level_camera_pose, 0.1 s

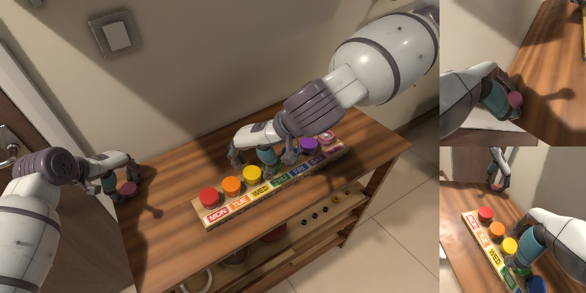R 28 529 411, 0 100 0, -84 0 54, 57, tips 21 19 153, 30 97 155, 5 96 154. L -336 588 421, 0 100 0, -32 0 -95, 47, tips 22 -24 154, 30 -91 155, 5 -91 154. Camera 609, -8 73 68, 99 11 0
R507632353500600500416500554057t500500500i500500500m500500500 L416647355500600500468500405047t500500500i500500500m500500500

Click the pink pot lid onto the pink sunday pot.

R514628356500600500416500554063t500497500i500502500m500503500 L416647355500600500468500405027t500495500i500503500m500505500
